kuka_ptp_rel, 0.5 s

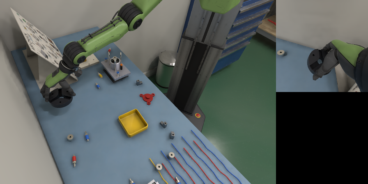R joints 47 24 35 -50 36, 671 -469 105, 6 6 -100, 68 -73 0, 96, tips 16 -8 124, 21 103 125, 4 101 126, -13 95 122. Torso joints 851. Base. Camera 1006 31 758, -60 -24 -76, -43 90 6

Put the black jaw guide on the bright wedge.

PTP_REL {A1 0.07, A2 0.00, A3 -0.20, A4 0.13, A5 -0.03}
GRIP(81.1)
SET_thumb({thumb_x -1.1, thumb_y 0.4, thumb_z 0.3})
SET_torso({t1 47.3})
